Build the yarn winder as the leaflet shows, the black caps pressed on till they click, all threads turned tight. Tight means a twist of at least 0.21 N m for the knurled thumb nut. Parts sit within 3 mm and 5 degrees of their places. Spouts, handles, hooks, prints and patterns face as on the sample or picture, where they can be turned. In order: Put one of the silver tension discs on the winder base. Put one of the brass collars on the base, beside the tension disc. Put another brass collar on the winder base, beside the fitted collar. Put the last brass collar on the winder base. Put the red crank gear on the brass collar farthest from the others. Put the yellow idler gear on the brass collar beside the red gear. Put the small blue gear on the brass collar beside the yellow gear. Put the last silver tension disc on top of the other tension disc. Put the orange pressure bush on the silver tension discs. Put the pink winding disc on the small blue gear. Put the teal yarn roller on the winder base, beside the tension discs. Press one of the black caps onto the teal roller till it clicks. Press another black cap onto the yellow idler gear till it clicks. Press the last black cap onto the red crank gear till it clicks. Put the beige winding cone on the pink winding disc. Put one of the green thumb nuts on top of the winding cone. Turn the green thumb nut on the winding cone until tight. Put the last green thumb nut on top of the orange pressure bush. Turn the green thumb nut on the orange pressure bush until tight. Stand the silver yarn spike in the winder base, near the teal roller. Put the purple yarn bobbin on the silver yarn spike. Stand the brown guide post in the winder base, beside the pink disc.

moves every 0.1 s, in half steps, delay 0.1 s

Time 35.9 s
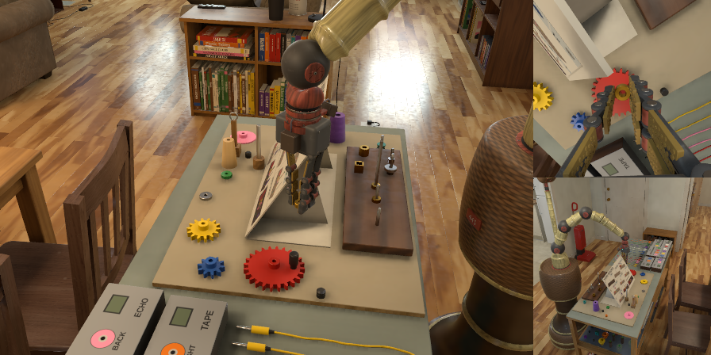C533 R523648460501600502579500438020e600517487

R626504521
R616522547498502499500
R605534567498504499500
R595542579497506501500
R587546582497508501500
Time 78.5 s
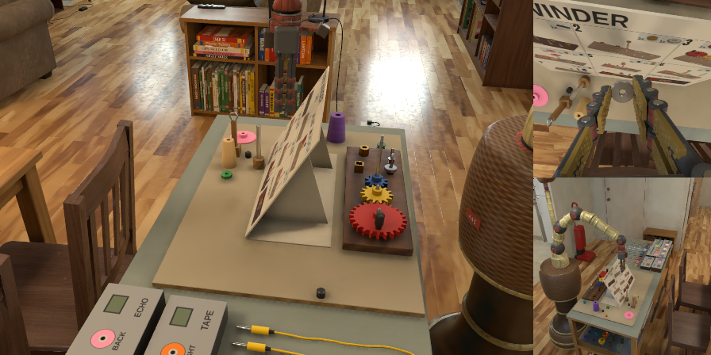C533 R515623527499600499502499400030e607509517

R610428517
R618458514
R623492515
R618536514499498497500
R608564516
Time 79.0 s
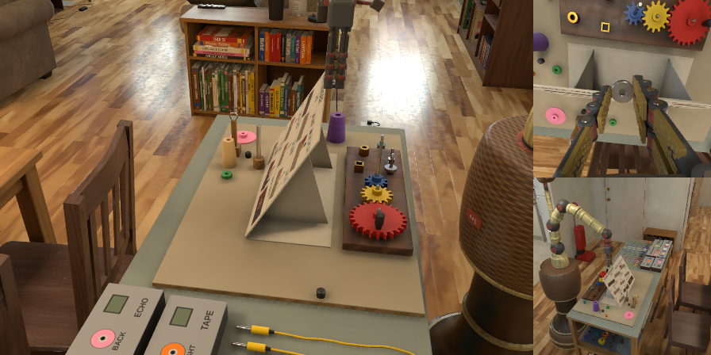C533 R544613531499600499502499400030e633496516

R597584516501498498500
R590590516501496498500
R589594518
R587594517500498500500
R585596516500498500500
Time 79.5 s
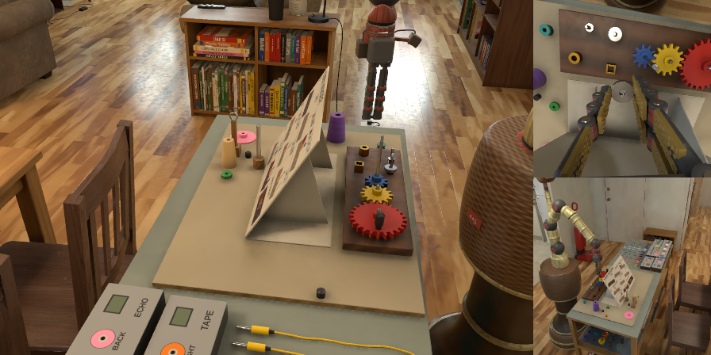C533 R567636535500600499504499400030e642496517

R579596515
R565588512502498501500
R548572509502498501500
R529542505
R512516502
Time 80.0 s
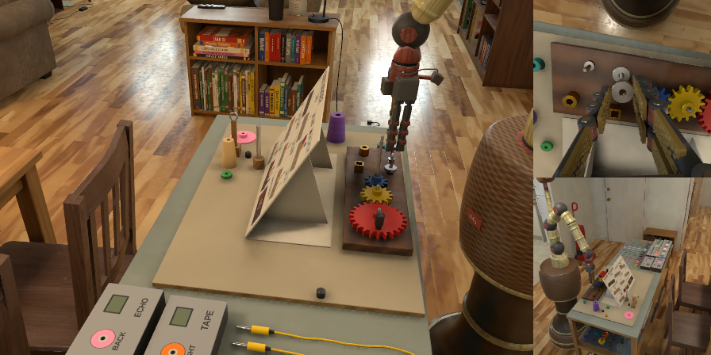C533 R584659538500600499506499400030e637502521

hold
hold
hold
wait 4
R502508501
R502520501
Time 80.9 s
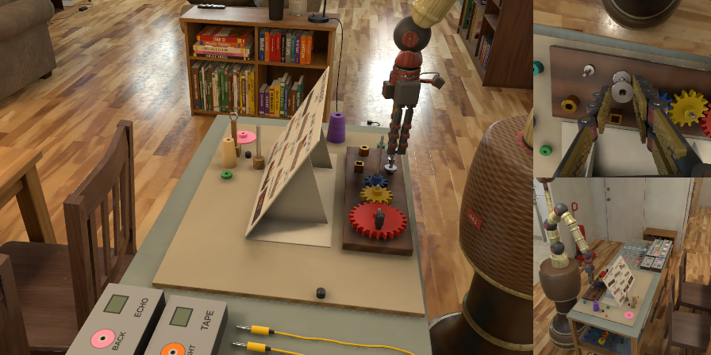C533 R584660539500600499506499400030e636502521

R502538501
R500546500
R502546501
R503538499500498500512
R503520499
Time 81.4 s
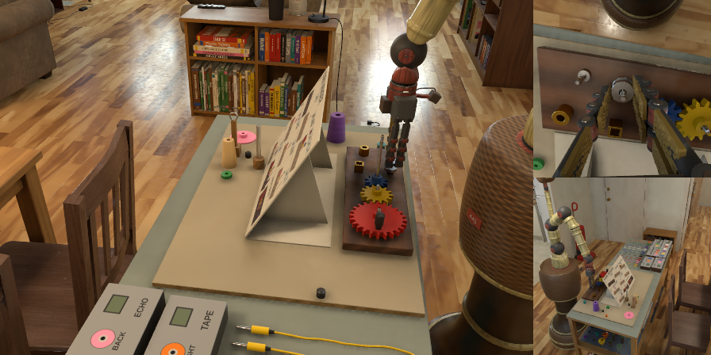C533 R584670539500600499506499400030e629507524

R503506499500500500500
hold
hold
R500496500
hold
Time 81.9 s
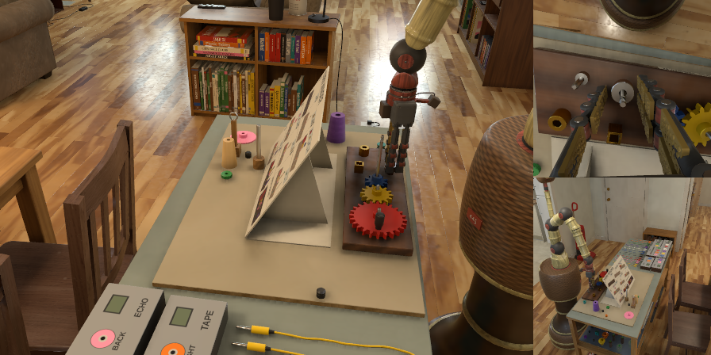C533 R584672539500600499506499400042e626509525

hold
hold
R503472499
R502448501
R497428505
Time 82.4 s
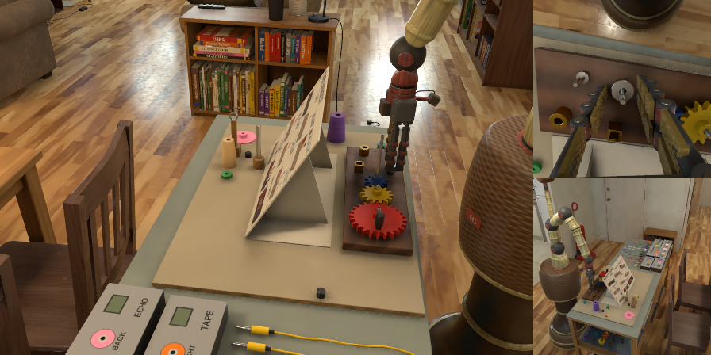C533 R583667539500600499506499400042e630506524

R497430514500502500500
R479440545500506500500
R461456577500510500497
R447476601500514500500
R444490611501514503500
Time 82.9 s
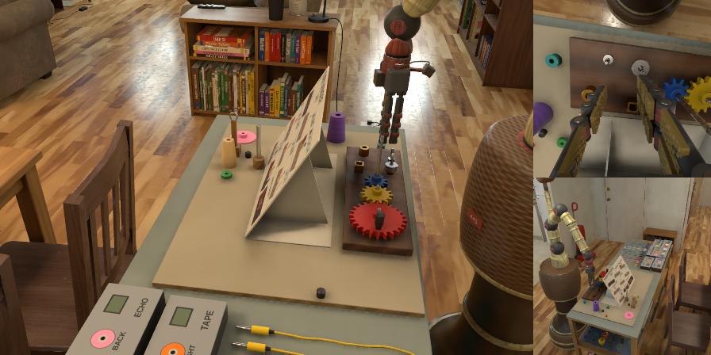C533 R576654552500600499500499400042e634502527

R445496613501514503500
R445498613502514504494
R442500610503516502500
R438504605503516502500
R426506598503518502500
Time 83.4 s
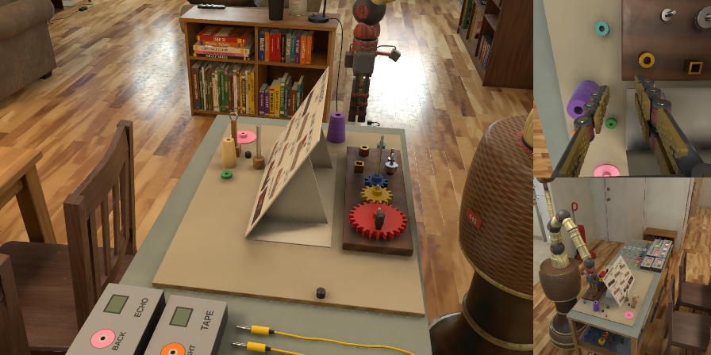C533 R563655578499600498488498401035e625508539

R417510589503518502500
R410520578503518499500
R406532568503516499497
R412552562503514499500
R422566559502512501500
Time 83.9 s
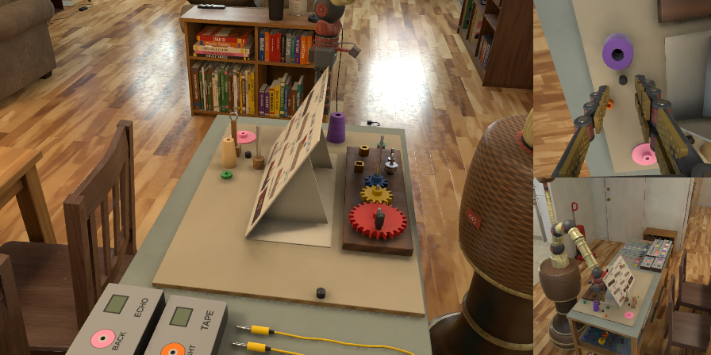C533 R540660599500600499474499403035e609522553

R442568550500510500500
R456558537502506501500
R478536518
R492514502
hold
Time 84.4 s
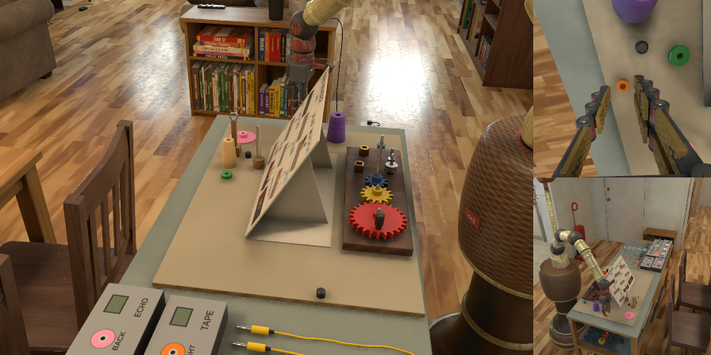C533 R528675610501600499468499405032e596540563

hold
hold
hold
hold
hold
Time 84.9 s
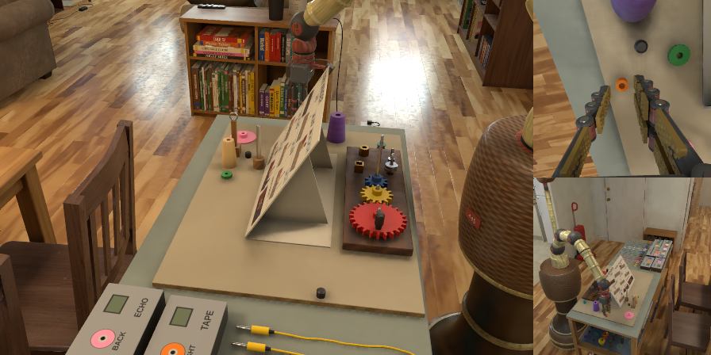C533 R528675609500600499468499405032e596541562

hold
R502496497500502500500
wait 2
R503496499
R503498499
R504514500
R504532500
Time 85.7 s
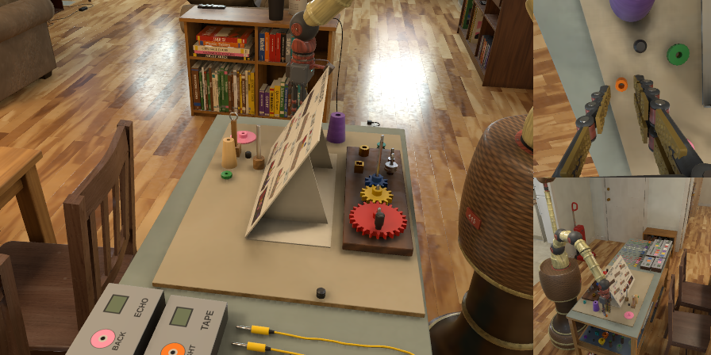C533 R528675609500600499468499405032e596541562

R504538500
R500528500
R502514497
hold
R504496498
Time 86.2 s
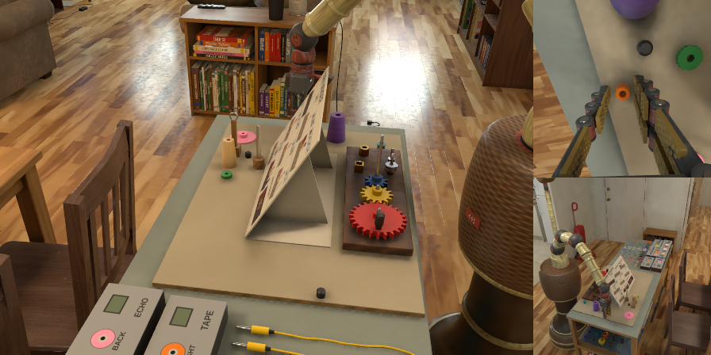C533 R528683610501600499467499405032e594545564

hold
R503496499499500502481
hold
hold
hold
